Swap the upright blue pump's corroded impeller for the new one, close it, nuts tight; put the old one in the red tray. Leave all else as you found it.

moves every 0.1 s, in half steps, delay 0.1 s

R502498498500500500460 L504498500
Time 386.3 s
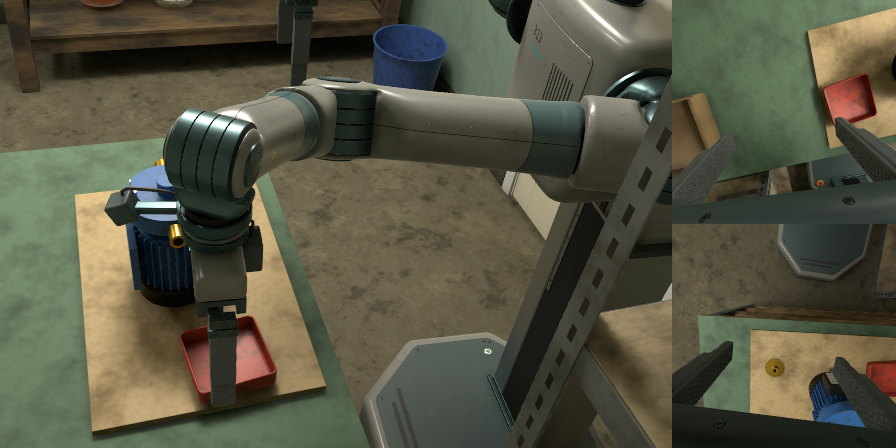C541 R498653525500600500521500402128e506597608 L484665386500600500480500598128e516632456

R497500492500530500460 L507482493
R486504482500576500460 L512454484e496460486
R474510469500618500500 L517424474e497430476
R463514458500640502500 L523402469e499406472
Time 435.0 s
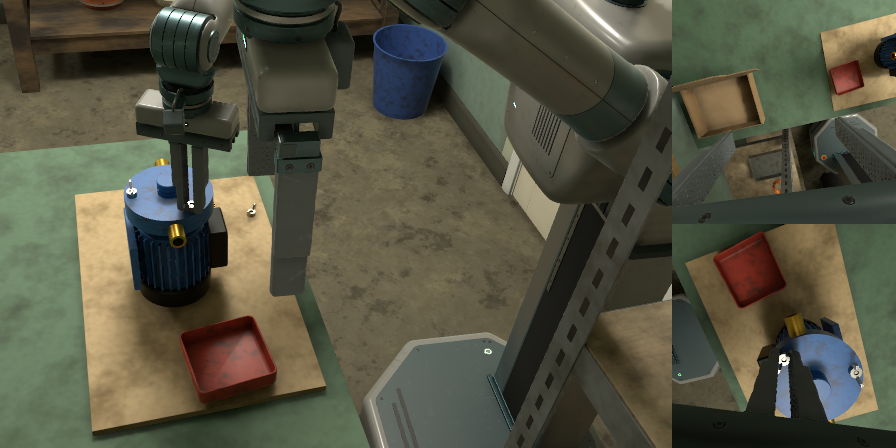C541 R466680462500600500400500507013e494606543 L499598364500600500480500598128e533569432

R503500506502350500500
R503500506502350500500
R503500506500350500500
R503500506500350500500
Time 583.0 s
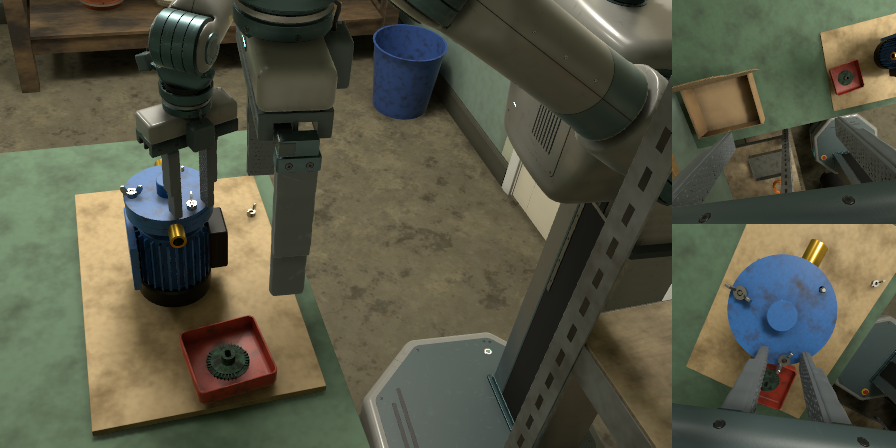C541 R466681462500600500580500560040e498594539 L499598364500600500480500598128e533569432

R502498502500348500500
R502498504500348500500
R500498502500348500500e494526503
R502498504500348500500
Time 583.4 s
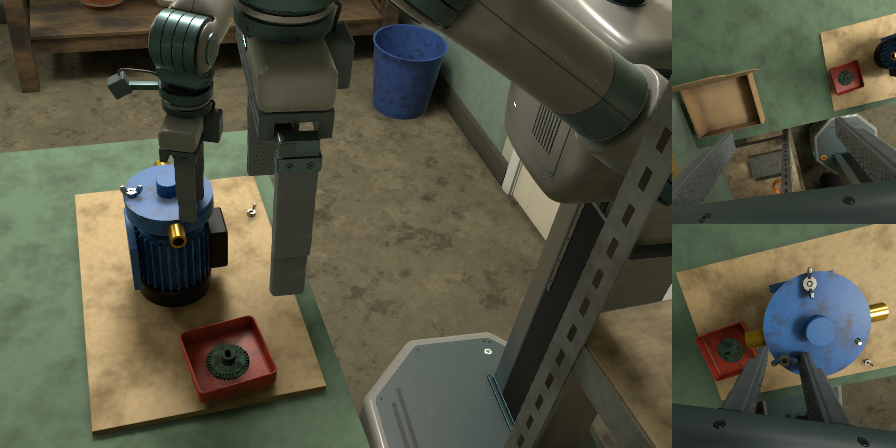C541 R466681462500600500496500600040e496600540 L499598364500600500480500598128e533569432

R502498502498348500500
R502496502500348500500
R502498502500348500500
R502498502500348500500
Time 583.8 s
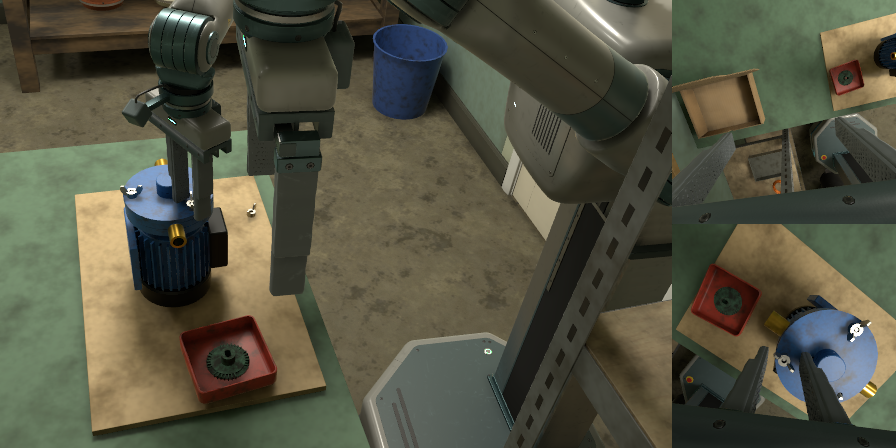C541 R466681462500600500422500563040e495603541 L499598364500600500480500598128e533569432

R502498502500348500500
R502498504500348500500
R502498504500348500500
R502496502500348500500e498518498
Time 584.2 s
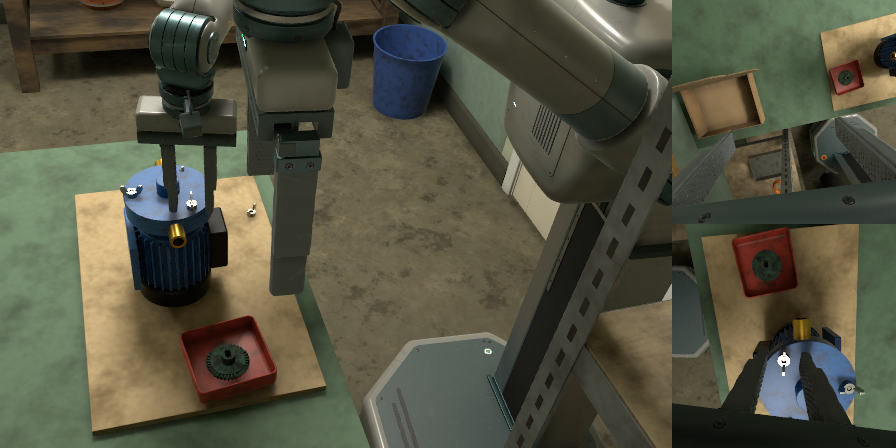C541 R466681462500600500400500493040e494607542 L499598364500600500480500598128e533569432

R502498502500348500500
R502498502500348500500
R502498502500348500500
R502498502500348500500
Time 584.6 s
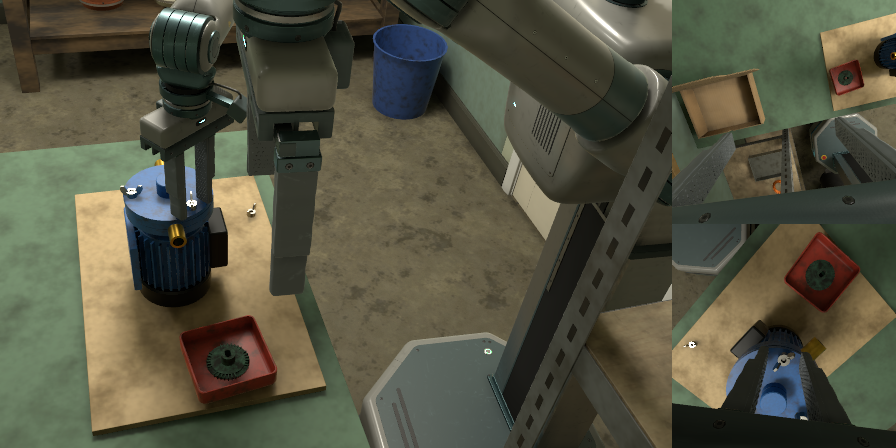C541 R466680462500600500449500414040e494609543 L499598364500600500480500598128e533569432

R502498502500346500500
R502498504500346500500
R502498504500348500500
R502496502500354500500e499510492
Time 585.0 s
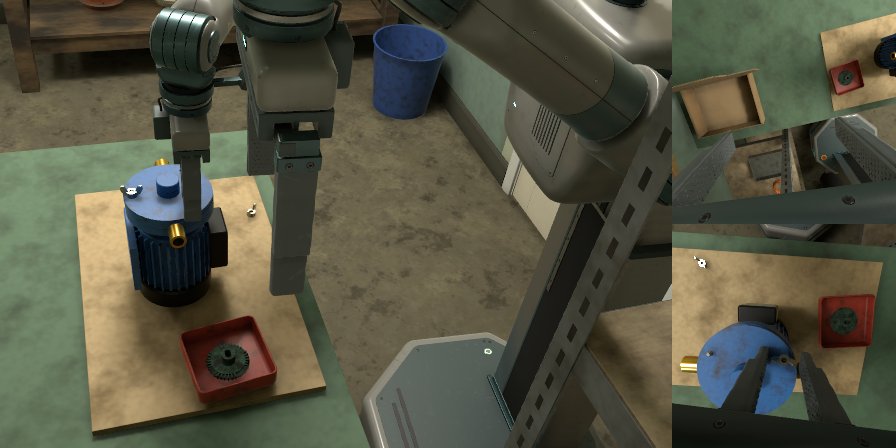C541 R466680462500600500532500405040e493612543 L499598364500600500480500598128e533569432

R502498502500392500500
R502498502500436500460
hold
hold
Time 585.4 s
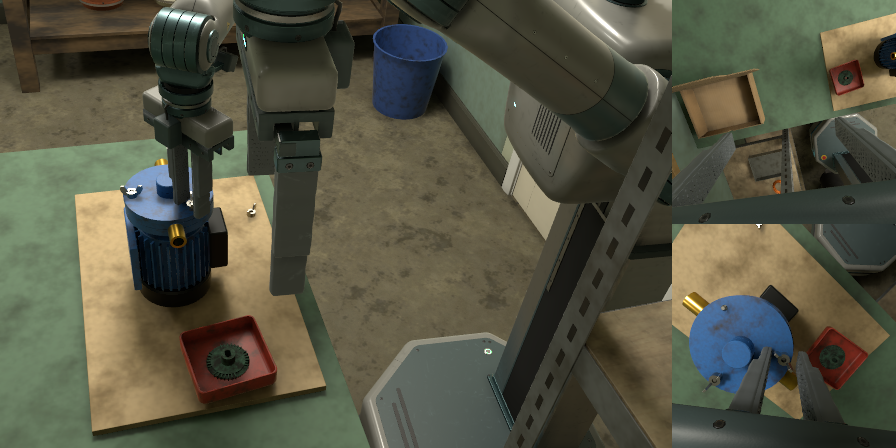C541 R466680462500600500578500438018e493613543 L499598364500600500480500598128e533569432

hold
hold
hold
R502498502500546500500
R502498502500594500500
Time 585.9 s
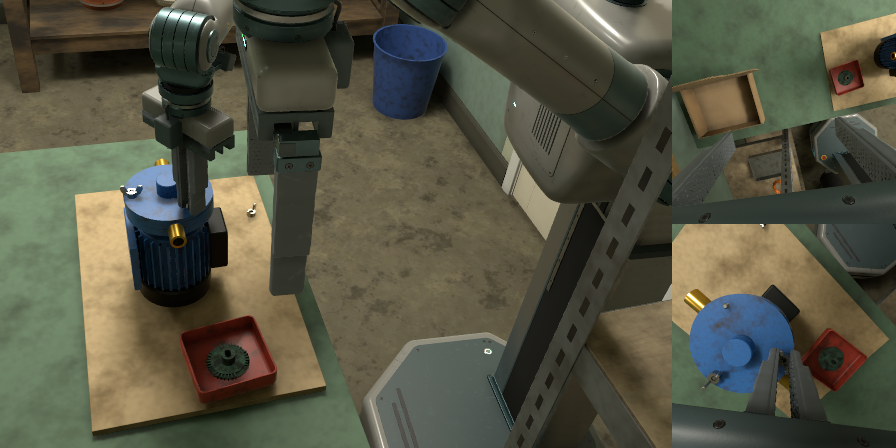C541 R466680462500600500579500439013e493613543 L499598364500600500480500598128e533569432

R502498502500632500500
R502498502500644500500
R502498502500646500500
R502498502500648500500e503486492
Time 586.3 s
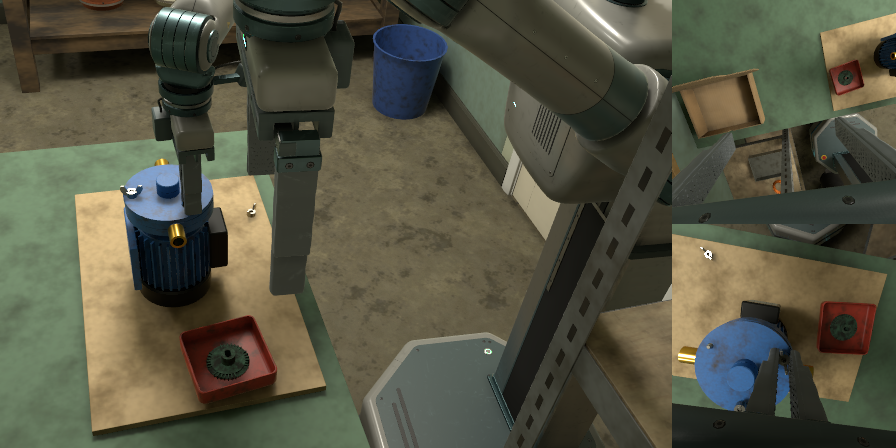C541 R466680462500600500531500405013e493612543 L499598364500600500480500598128e533569432

R502498502500648500500
R502498502500648500500
R502498502500648500500
R502498502500648500500
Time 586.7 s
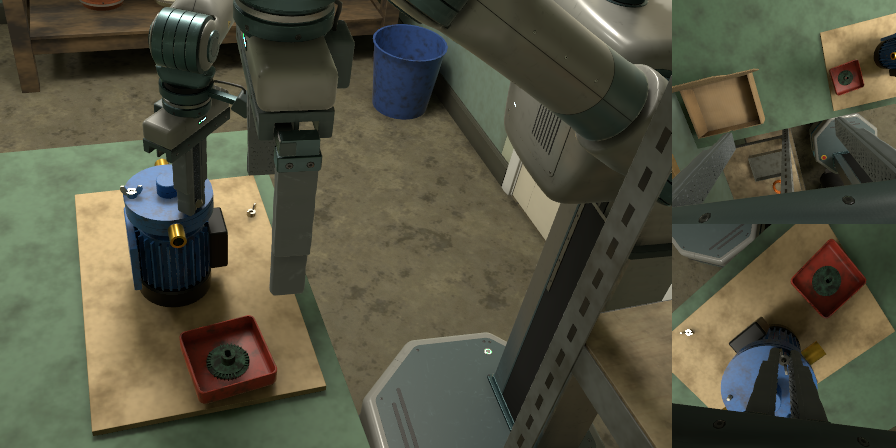C541 R466680462500600500443500418013e494610543 L499598364500600500480500598128e533569432

R502498502500650500500
R502498502500650500500
R502498502500650500500e505482491
R502498502500648500500
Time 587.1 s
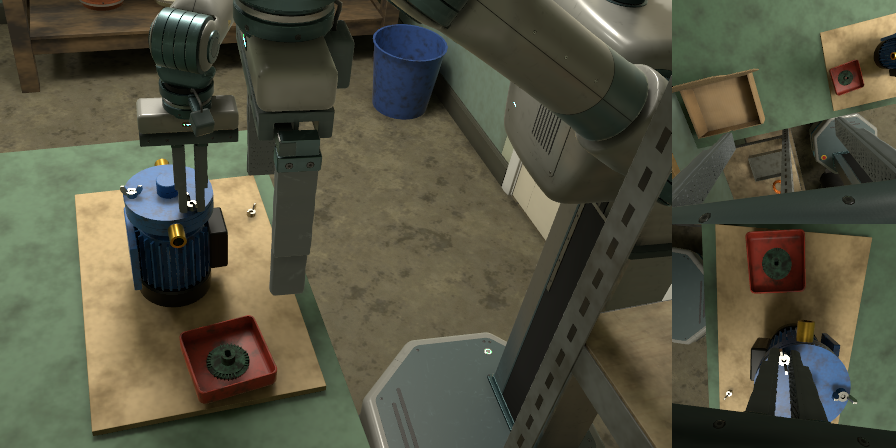C541 R466680462500600500401500488013e494607542 L499598364500600500480500598128e533569432

R502498502500648500500
R502498502500648500500
R502498502500648500500
R502498502500648500500
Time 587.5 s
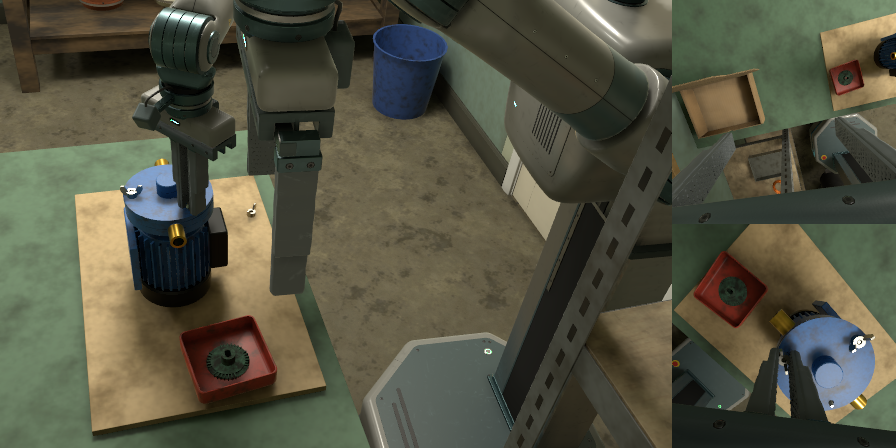C541 R466680462500600500424500565013e495604542 L499598364500600500480500598128e533569432

R502498502500648500500
R502498502500650500500e509478487
R502498502500650500500
R502498502500650500500
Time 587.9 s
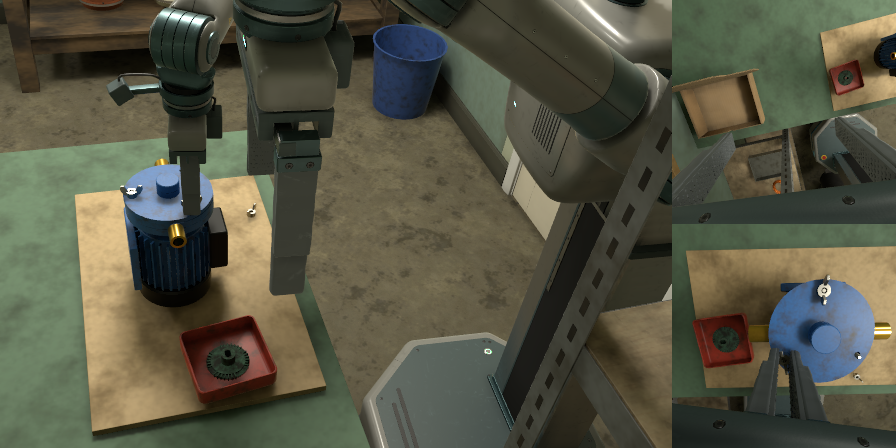C541 R466681462500600500498500600013e496600541 L499598364500600500480500598128e533569432

R502498502500648500500
R502498502500648500500
R502498502500648500500
R502498502500648500500
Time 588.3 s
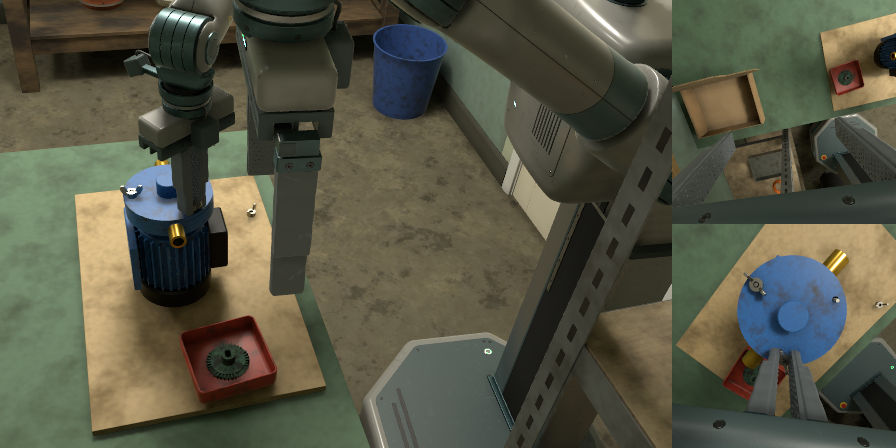C541 R466681462500600500565500576013e497596539 L499598364500600500480500598128e533569432

R502498502500648502500
R502498502500642502500
R502498502500602500500
R502498502500558500527
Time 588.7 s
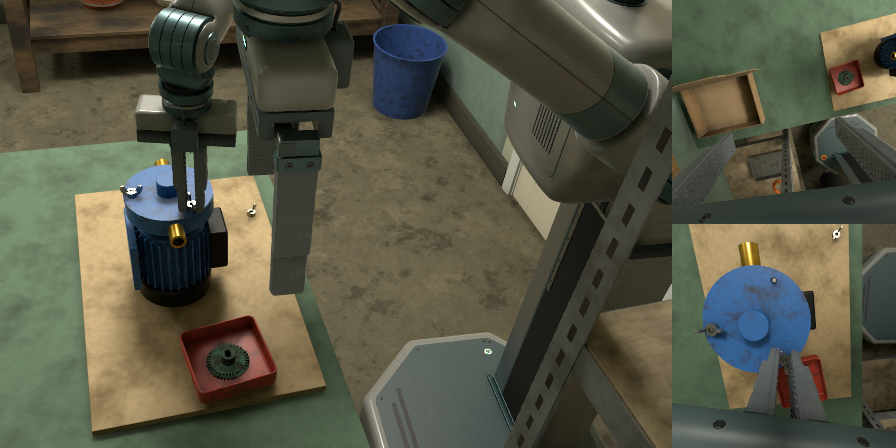C541 R466681462500600500600500504013e499591537 L499598364500600500480500598128e533569432

hold
hold
hold
hold
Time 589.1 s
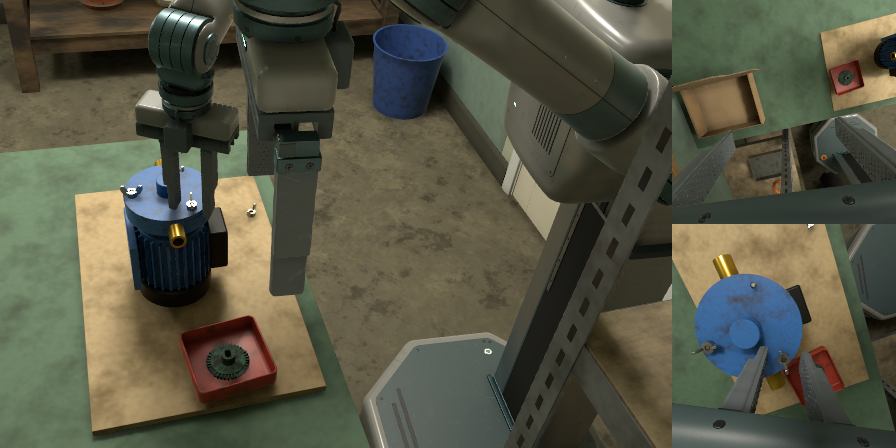C541 R466681462500600500598500478040e500590537 L499598364500600500480500598128e533569432

hold
R502498504500452500500
R502498504500406500500e493522505
R500498504500368500500
R500500502500356500500
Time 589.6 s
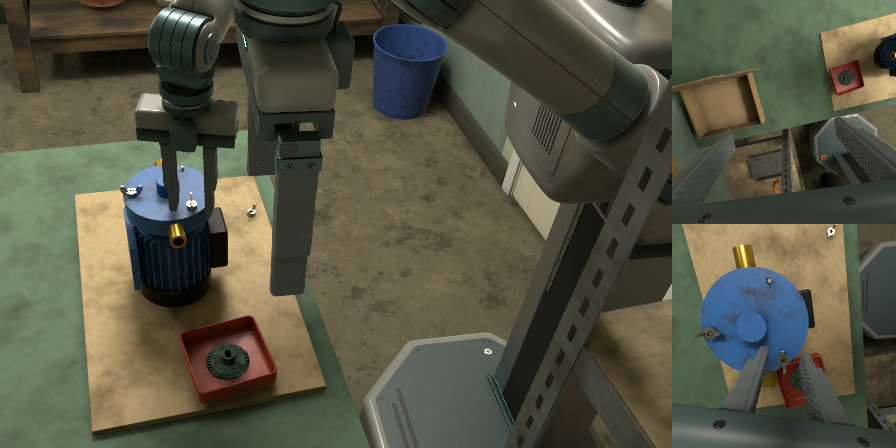C541 R466680462500600500600500498040e500591537 L499598364500600500480500598128e533569432

R502498502500352500500
R502498502498352500500
R502498504498352500500
R502498504498352500500
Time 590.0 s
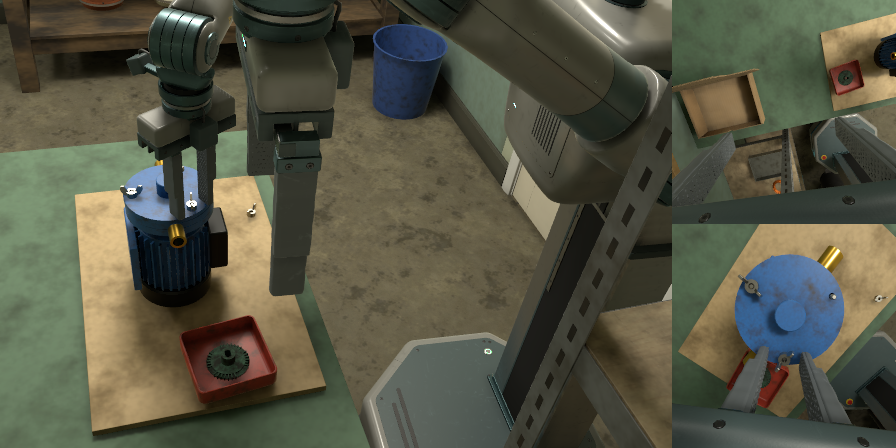C541 R466681462500600500570500572040e498596539 L499598364500600500480500598128e533569432

R502498502500350500500
R502498502500350500500
R502498502500350500500
R502500502500350502500e494524501
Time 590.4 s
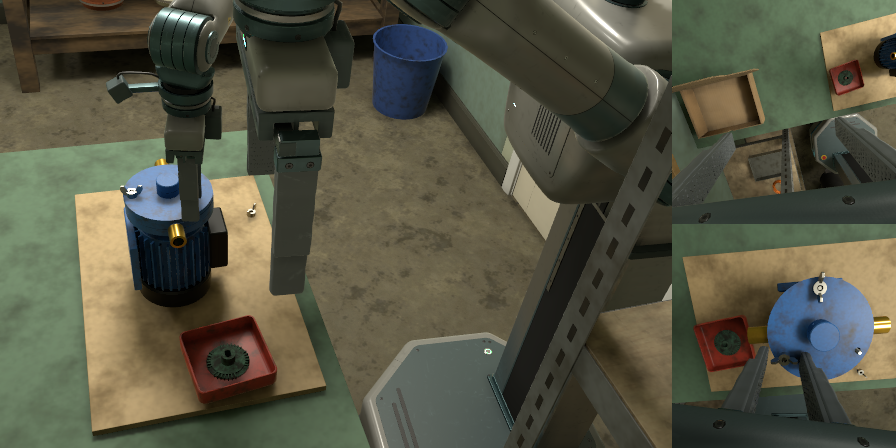C541 R466681462500600500483500598040e496601541 L499598364500600500480500598128e533569432

R502498502500350502500
R502498502500352500500
R502498504500352500500
R500498504500352500500
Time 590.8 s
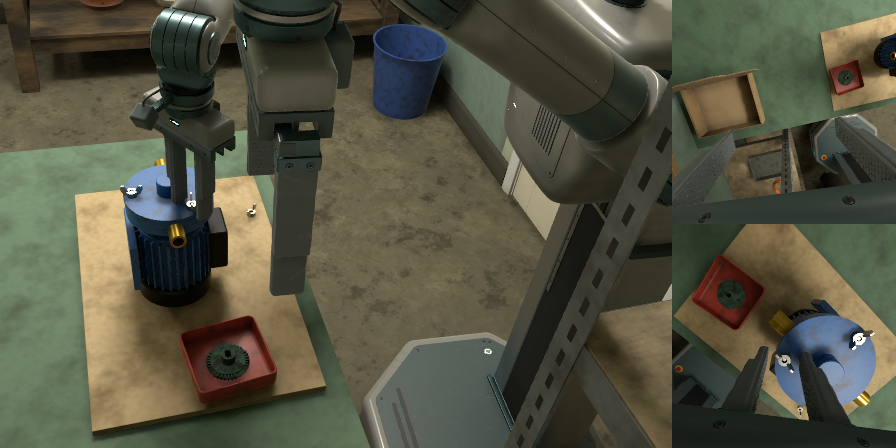C541 R466681462500600500421499561040e495604542 L499598364500600500480500598128e533569432

R502498502500350500500
R502498502500350500500
R502498502500350500500
R502498502500350500500e498516496
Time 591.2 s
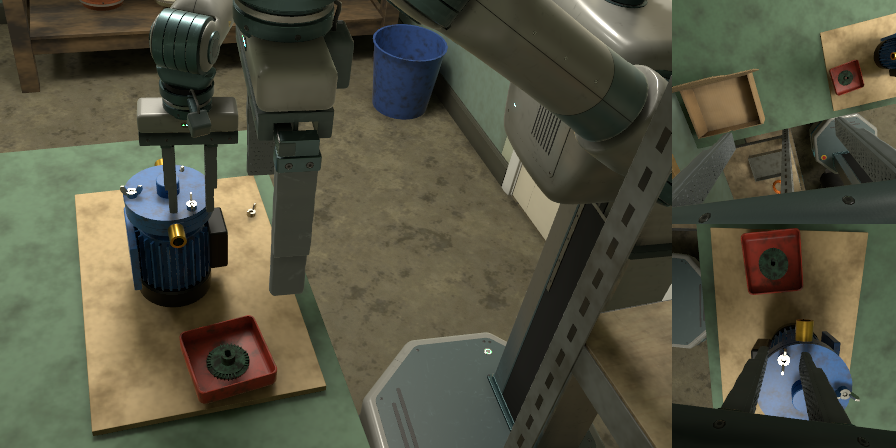C541 R466680462500600500404500472040e494608542 L499598364500600500480500598128e533569432

R502500502500350500500
R502498502500350500500
R502498502500352500500
R502498504500352500500
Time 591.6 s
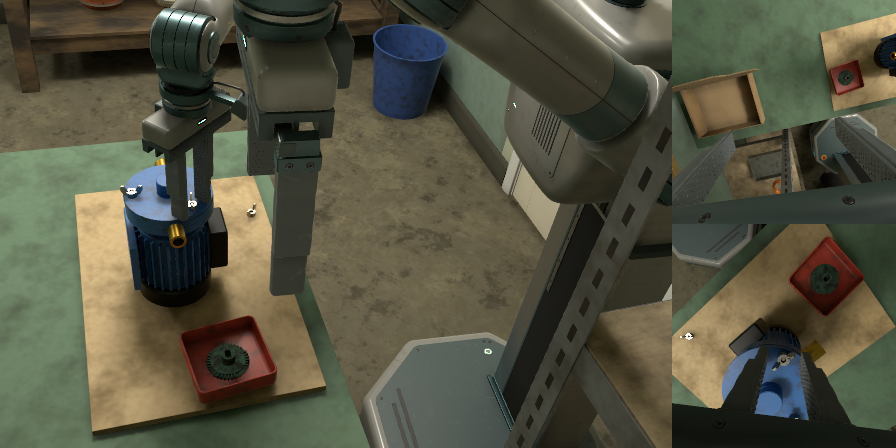C541 R466681462500600500448500415040e494610543 L499598364500600500480500598128e533569432

R502498504500352500500
R502498504502350500500
R502498502500350500500
R502498502500358500500
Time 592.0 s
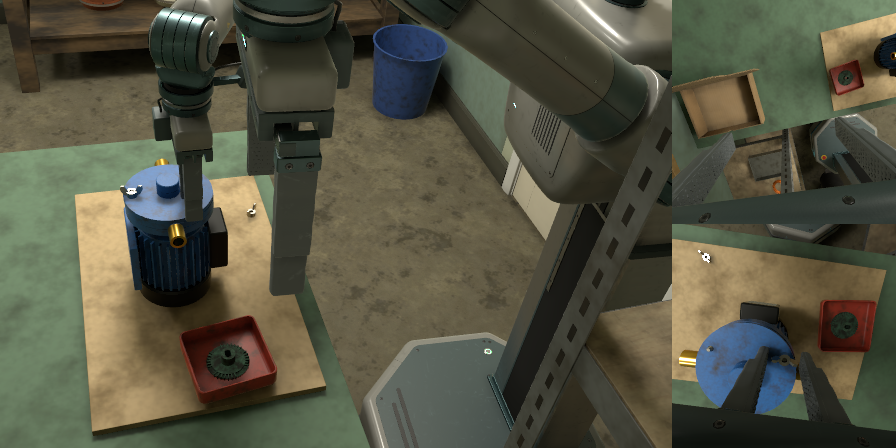C541 R466681462500600500538500408040e493612543 L499598364500600500480500598128e533569432

R502498502500398500500
R502498502500442502460
R502498502
hold
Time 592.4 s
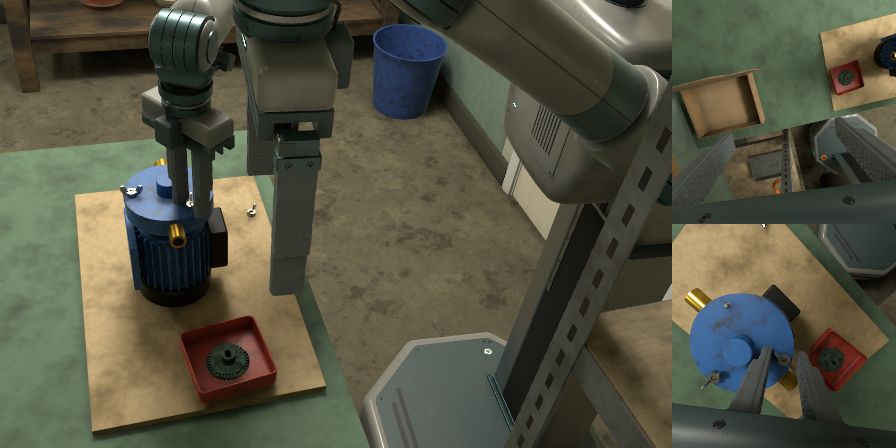C541 R466681462500600500580500440032e493614543 L499598364500600500480500598128e533569432

hold
hold
hold
R502498502500546500500e501496492
R502498502500594500500
